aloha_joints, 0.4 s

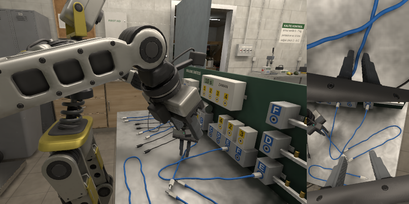R joints 114 114 -101 129 -85 70 -9, 342 -394 286, 53 24 -81, 42 -91 0, 45. L joints 67 -19 -96 32 -99 71 -72, 469 -116 17, -5 -7 -100, -82 57 0, 17. Torso joints 473. Base. Camera 198 -696 445, 20 94 -29, 98 -20 1
[1.165, -0.331, -1.677, 0.552, -1.720, 1.239, -1.265, 0.16, 1.993, 1.986, -1.758, 2.249, -1.479, 1.216, -0.161, 0.41, 0.473, 0.000, 0.000, 0.000]

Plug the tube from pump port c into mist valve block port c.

[1.157, -0.339, -1.679, 0.531, -1.721, 1.230, -1.275, 0.16, 1.993, 1.986, -1.758, 2.249, -1.479, 1.216, -0.161, 0.41, 0.473, 0.000, 0.000, 0.000]
